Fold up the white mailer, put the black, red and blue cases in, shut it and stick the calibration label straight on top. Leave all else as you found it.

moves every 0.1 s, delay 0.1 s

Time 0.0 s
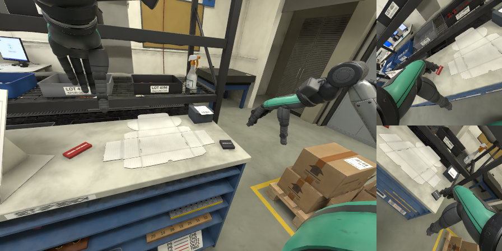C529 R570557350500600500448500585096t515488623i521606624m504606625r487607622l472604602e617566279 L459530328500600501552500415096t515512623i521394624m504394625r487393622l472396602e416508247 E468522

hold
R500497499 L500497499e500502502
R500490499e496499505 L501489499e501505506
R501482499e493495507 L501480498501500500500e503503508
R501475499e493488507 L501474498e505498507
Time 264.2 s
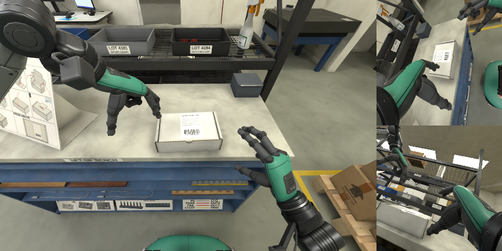C547 R539583304447530579499406535096t515488623i523605624m507606626r490540566l479539560e595579182 L471567314489599491426486434096t515512623i524394624m506394625r490460566l479460559e395563274 E500542

hold
R500500500 L500500500
hold
hold
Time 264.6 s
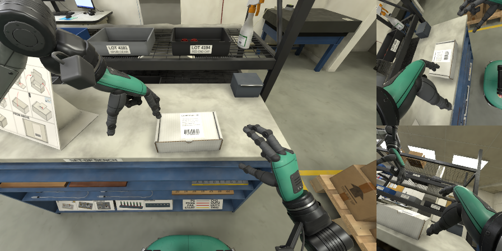C547 R541582304447530580499406535096t515488623i523606624m507606626r490540566l479539560e596578181 L471567314489599491426486434096t515512623i524394624m506394625r490460566l479460559e395563274 E500542

hold
hold
hold
hold
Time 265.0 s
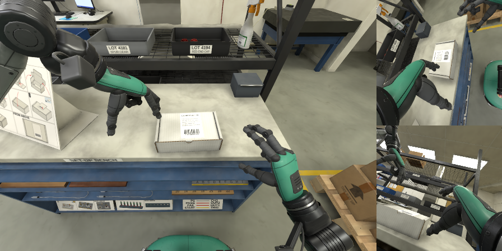C547 R541582304448530580500406535096t515488623i523606624m507606626r490540566l479539560e595578181 L471567314489599491426486434096t515512623i524394624m506394625r490460566l479460559e395563274 E500542

hold
hold
hold
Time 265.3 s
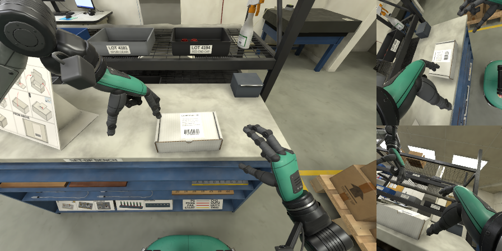C547 R541582304448530580500406535096t515488623i523606624m507606626r490540566l479539560e595578181 L471567314489599491426486434096t515512623i524394624m506394625r490460566l479460559e395563274 E500542

hold
hold
hold
hold
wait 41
done
